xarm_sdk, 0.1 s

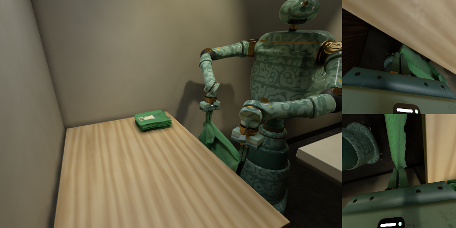R 465 -112 78, 1 1 -100, 100 -7 1, 4. L 554 251 80, 1 0 -100, 28 -96 0, 2. Base. Camera 1104 692 560, -40 -82 -40, -90 43 0
right.set_servo_cartesian([464.6, -111.6, 77.7, 179.5, -0.4, 86.2])
right.set_gripper_position(31)
left.set_servo_cartesian([553.6, 250.7, 80.5, 179.8, -0.4, 16.0])
left.set_gripper_position(15)
base.move(0.0, 0.0, 0.0)

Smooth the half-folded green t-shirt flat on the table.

right.set_servo_cartesian([465.2, -111.8, 77.5, 179.6, -0.4, 86.3])
right.set_gripper_position(0)
left.set_servo_cartesian([554.3, 250.6, 80.2, 179.9, -0.4, 15.9])
left.set_gripper_position(0)
base.move(12.9, -0.8, 0.0)
